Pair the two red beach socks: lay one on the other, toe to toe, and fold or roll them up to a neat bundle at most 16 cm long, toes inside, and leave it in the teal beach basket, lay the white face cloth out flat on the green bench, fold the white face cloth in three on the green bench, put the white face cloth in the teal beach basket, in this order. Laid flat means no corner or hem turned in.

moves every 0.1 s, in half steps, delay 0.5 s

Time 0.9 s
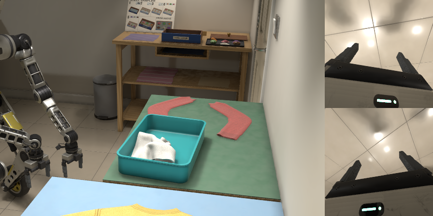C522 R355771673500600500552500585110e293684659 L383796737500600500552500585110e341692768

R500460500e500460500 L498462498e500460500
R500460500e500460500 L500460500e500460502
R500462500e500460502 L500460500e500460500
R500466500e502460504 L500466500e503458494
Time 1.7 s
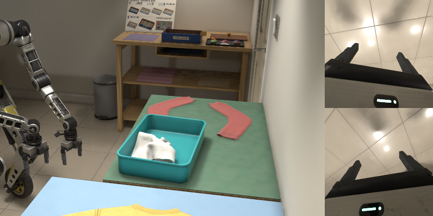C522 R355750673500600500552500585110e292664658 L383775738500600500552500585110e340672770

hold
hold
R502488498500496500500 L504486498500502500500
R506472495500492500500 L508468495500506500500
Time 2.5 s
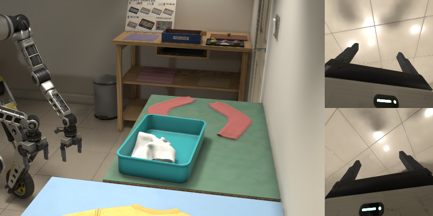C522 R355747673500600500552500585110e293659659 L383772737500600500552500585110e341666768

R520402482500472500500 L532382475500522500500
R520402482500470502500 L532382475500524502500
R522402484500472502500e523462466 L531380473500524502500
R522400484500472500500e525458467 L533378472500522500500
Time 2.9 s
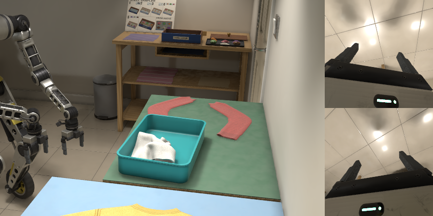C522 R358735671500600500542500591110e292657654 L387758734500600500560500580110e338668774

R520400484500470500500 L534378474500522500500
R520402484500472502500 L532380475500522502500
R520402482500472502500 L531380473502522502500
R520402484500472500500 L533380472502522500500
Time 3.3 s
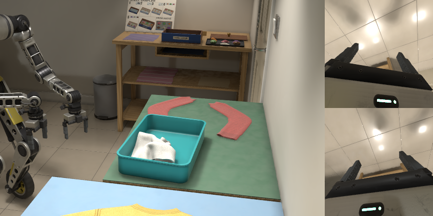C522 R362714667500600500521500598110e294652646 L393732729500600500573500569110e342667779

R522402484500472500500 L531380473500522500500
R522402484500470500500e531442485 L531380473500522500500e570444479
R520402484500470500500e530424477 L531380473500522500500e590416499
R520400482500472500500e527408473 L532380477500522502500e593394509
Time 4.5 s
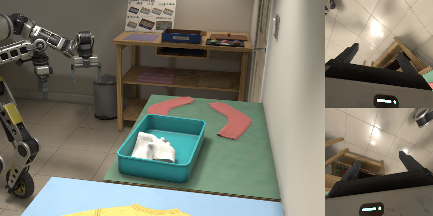C522 R377644656500600500453500588110e312606631 L415648711500600501598500522110e385622770

R504486498500496500500 L506482495e500480500
R502496500 Le500492502
hold
hold
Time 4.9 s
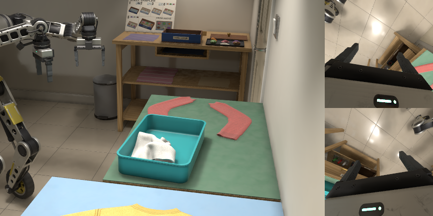C522 R380630653500600500440500580110e313594632 L420630707500600501599500511110e389605767

hold
L500500500
B502500495
B506500482
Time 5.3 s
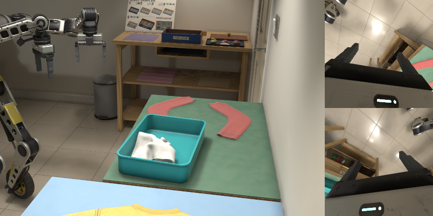C522 R381627653500600500438500579110e314590633 L421627707500600500600500508110e389599766

B511500469
R500502496 L500500496 B513500465
B510500474
B505500490
R500498504 L500500504 B505499500
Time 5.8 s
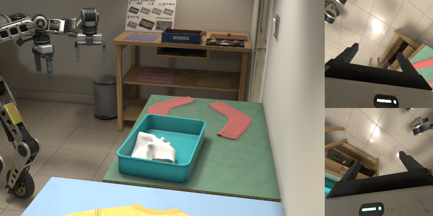C522 R380627651500600500439500579110e314590633 L421627705500600500600500507110e390599765

R500498504 B511500502
B519500501
B527500500
L500500500 B534500500
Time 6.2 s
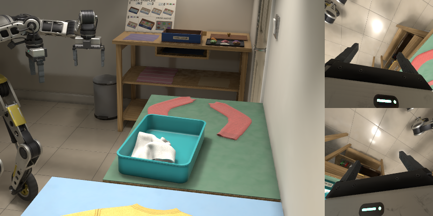C522 R377627639500600500447500585110e308591627 L422627689500600500600500498110e396598751

B540500500
B546500500
B552500500
B556500501
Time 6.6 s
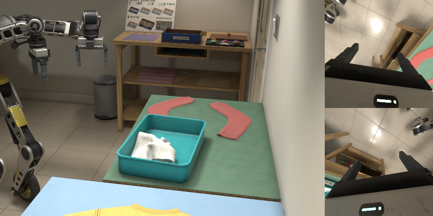C522 R382627637500600500446500584110e312590624 L427627686500600500600500499110e400599749

B560500501
B563500501
B566500500
B569500500
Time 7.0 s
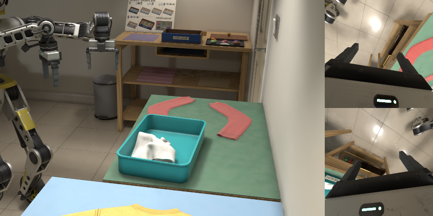C522 R397627625500600500446500584110e326590614 L441627675500600500600500499110e413599739

B570500501
B570500501
B570500501
B569500500
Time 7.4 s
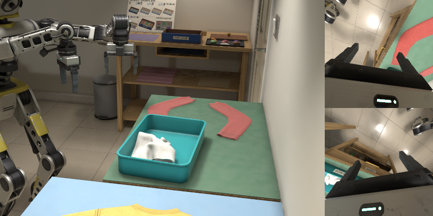C522 R422627607500600500446500584110e353590593 L466627657500600500600500499110e441599719

B568500500
R500500500 B565500501
B562500501
B558500501
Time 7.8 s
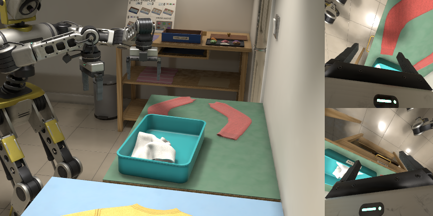C522 R444627590500600500446500584110e372590579 L489627641500600500600500499110e459599705

B554500500
B548500500
B543500500
B537500501
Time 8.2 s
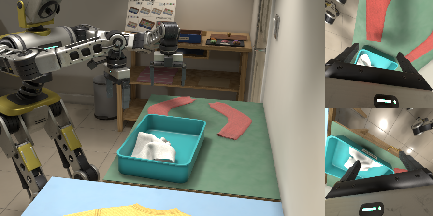C522 R468627573500600500446500584110e397590561 L513627623500600500600500499110e484599687

B530500501
B523500500
B517500500
B510500500
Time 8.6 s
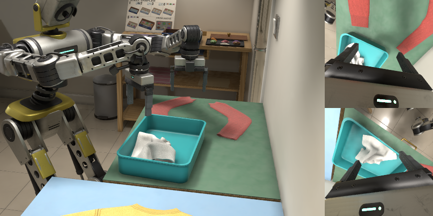C522 R489627558500600500446500584110e420590544 L533627608500600500600500499110e507599670

B504500502
B502500511
B506500525
R502500502 L502502502 B510501539
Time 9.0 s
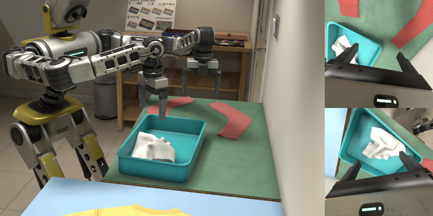C522 R497627552500600500445500584110e428590538 L541627602500600500600500500110e514599664

R504502502 B514501551
B516501560
L500500502 B518501567
R500500500500498500500 L500500502 B519501571
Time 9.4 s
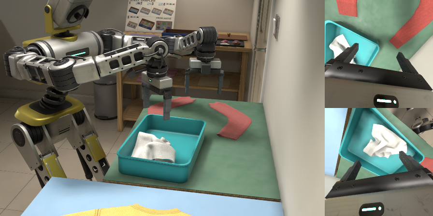C522 R500627553500600500443500582110e432590537 L544627604500600500600500502110e516599664

B519501571
B518501568
B516501562
B514501553
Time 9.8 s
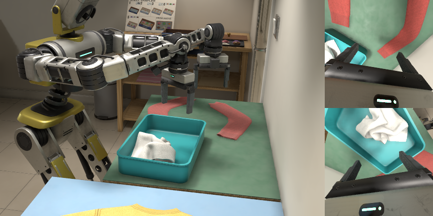C522 R522627570500600500429500570110e459590542 L555627629500600500598500521110e516599684

B511500542
B507500529
L500498498 B503500515
R500500496500502498500 L500498496
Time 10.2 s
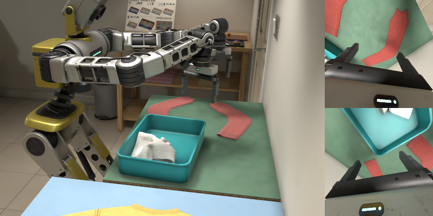C522 R540627591500600500416500555110e480590550 L561627654500600500592500539110e513599699

R500500496
hold
hold
hold
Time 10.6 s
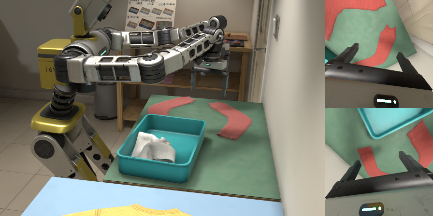C522 R548627605500600500411500545110e495590558 L562627671500600499587500549110e508599711

hold
R508514499502500498493 L502514500500500500493e498502504
R516532496506500495463 L504532500502500498463e495500513
R527556493509500491500 L506556501502502496500e494506519
R537572492513502487470 L506574501502502496470e496514517
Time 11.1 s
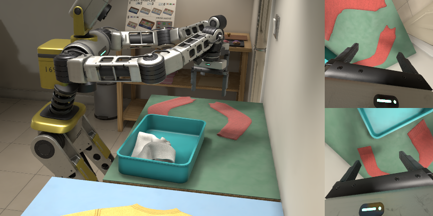C522 R548627605500600500411500545110e496590558 L561627670500600500587500550110e508599711

R541582492515502486500 L508584501504502496500
R541578492515500486492 L510578501504502496492
R532558495511500489500 L506560499502500496500
R520538496507500491500 L502538500
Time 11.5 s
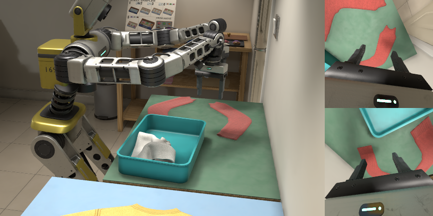C522 R552634604504600504411502545073e496594556 L562634670502600501587498549073e507599713

R510518499504500496500 L500518502500500498500
R502506500
hold
hold
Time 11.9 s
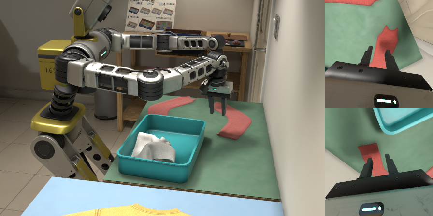C522 R560650602513598514412505546036e494605554 L564650670504600503588495548036e506605714

R500512500 L502512500
R502526502 L502526500
R504544502 L502546502
R504556502e497522506 L502558502
R504556504e499516508 L502556500
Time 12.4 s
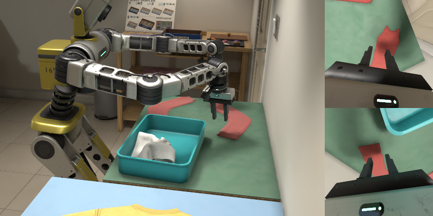C522 R561653602515598515412506547036e494606553 L564653671505600503587494548036e506607715

R504546504e499514508 L502546500
R504530502e499516508 L500532502
R502518500e498512504 L500518500
R504508500 L502508502
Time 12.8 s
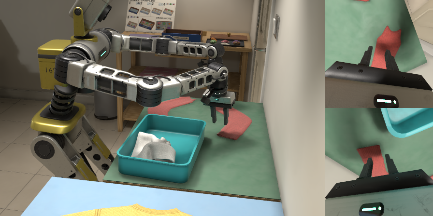C522 R562658602515598515412506547036e494609554 L564658671505600503587494548036e506609715

R506508497500500500488 L506508503500500500488
R510508495 L509508505
R510508495500500500488 L513508507502500500477
R512508495 L511508507
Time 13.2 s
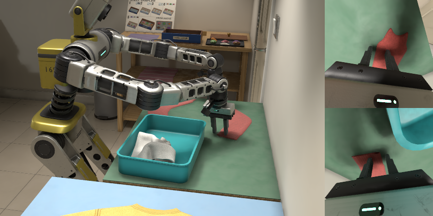C522 R563668603515598515412506547036e494613556 L565669671505600503587494548036e505613714

R508508495500500500494 L507508505500500500494
R510508495500500500494 L509508507500500500494
R508508495 L509508505
hold
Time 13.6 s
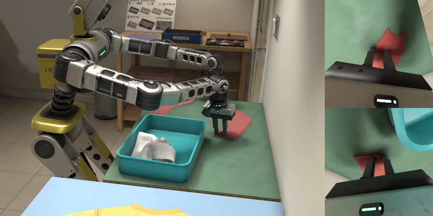C522 R564668602515598516412506547013e494613557 L566669672506600503587494548013e505613713

hold
hold
L502508504
hold
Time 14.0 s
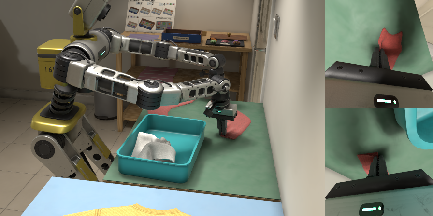C522 R565668602515598516412506546003e494613558 L567669672506600503588494548003e505613712

hold
R506502497 L504500504
R510492497 L508492503
R510478499 L510476501500500500495
R508462501 L508460501
R500448504 L500446504
R493436507 L493436507
R483426510 L481424510
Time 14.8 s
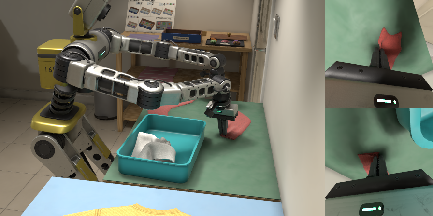C522 R566668601515598516412506546003e494613558 L568669673505600503588494548003e506613712

R471418513e498462478 L471416513
R456416519e495460472 L457416516
R442420520 L444420522500502502500
R428430525498498502500 L436428525500506502500
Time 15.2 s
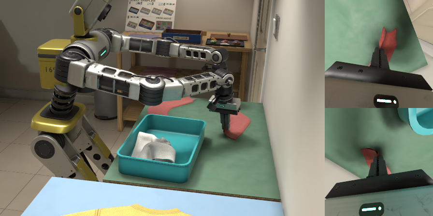C522 R567660602515598516412506546003e495609559 L569661673506600503588494548002e506609712

R418440528496496502500 L430440527500508502500
R413454533496494504500 L426456528500512504500
R409468533496494504500e499494494 L427468530500516504500e456436563
R405482538496492504500e495488490 L429480531500522504500e448434566
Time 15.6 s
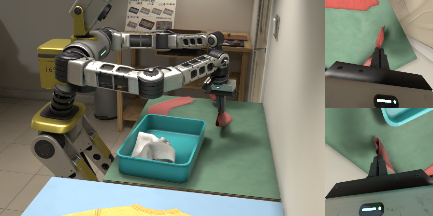C522 R561643605515598516412506546003e495601554 L563643676506600503588493548002e505603719

R399492538495490507500 L427490532498524504500e451478555
R398500541493490507500 L429502531498528504500e453504549
R398502543493488507500e505478514 L431504533498528504500e450504545
R396506543493488507500e506472517 L429504533500528504500
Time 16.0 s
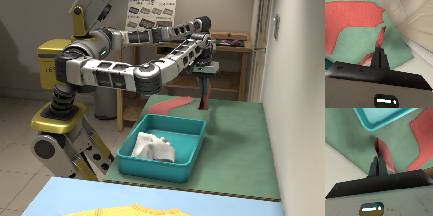C522 R541628612514598514410506543003e493596548 L546628682505600503591494540002e496594734

R396506543493488509500 L431504533500530504500
R396506543493488509500 L431506533500530504500
R400504540495488507500e510470539 L433506531500528504500
R409504535495488507500e506460542 L439504528500526504500
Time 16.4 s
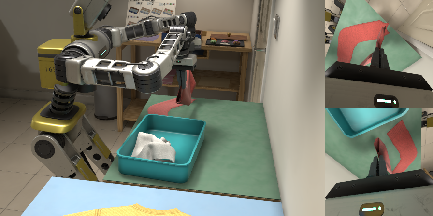C522 R519627620510599510407506537003e493592549 L530627689504600501597496522002e485592745

R419504532495490507500 L446502526498522504500
R434504527496494504500 L456504521498518504500
R450502521496494502500 L465502516500514502500
R463502514 L477502510500510500500
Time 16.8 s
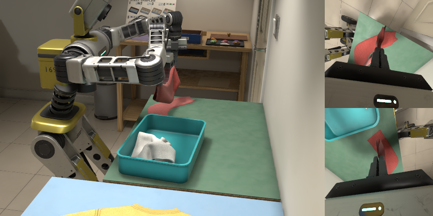C522 R496628629504600505404503528003e495587557 L514628696502600501600498500002e472593754

R475502511498498502500 L485502508500506502500
L492500505500504502500
R498500500500498502500 L498500502
hold
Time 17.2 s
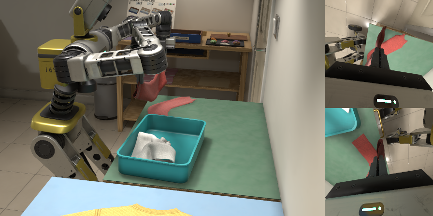C522 R479628635502600501402501522003e496583566 L503628702500600500599500485002e462594758

hold
hold
hold
hold
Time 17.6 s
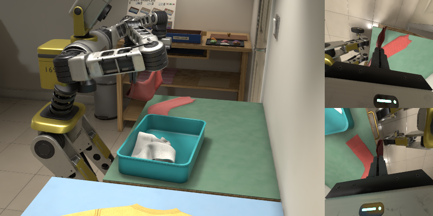C522 R475629637501600500402501520003e497583569 L500628703500600500598500480002e460594759

hold
hold
hold
R504510500 L504510498502504500500
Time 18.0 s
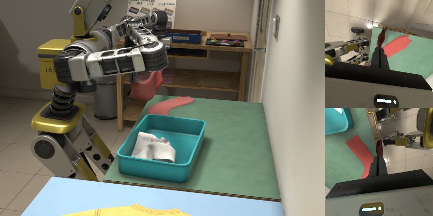C522 R475629637500600500402500519003e497583569 L500628703500600500598500480002e460594759

R512524497500498502500 L510524495502508502500
R523540490501494506500 L523540490503514506500
R535552484501490510500 L537550484505522508500
R546556479501488512500 L546556479505530510500
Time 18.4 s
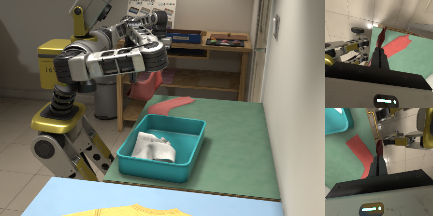C522 R475629637500600500402500519003e497583569 L500628703500600500598500480002e460594759

R554556476501486512500 L552556477507534509500
R556556474501486512500 L556556474507536509500e566514461
R556556474499486512500 L558556474507536511500e568510455
R556554474499486512500 L556554474507536511500
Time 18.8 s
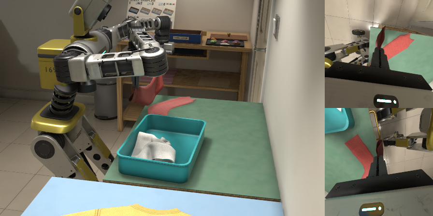C522 R480637635496600500401496515003e497590565 L505637701496600503595505470002e466596757

R554552476501484514500 L554552476507536509500
R552550477501486512500 L552550477507534509500
R550548479501488510500e498518502 L550548479505530508500
R544540481501490508500 L544540481505522506500
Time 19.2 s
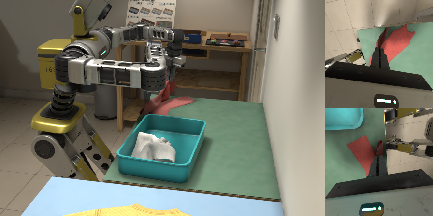C522 R490648630487599500401487506003e496597559 L516648696489599509585514449002e477599751

R537532484 L537532484502512504500
R525522487500498500500 L525522487500506500500
R515512492500500500514 L515512492500502498515
R512506499 L511506493
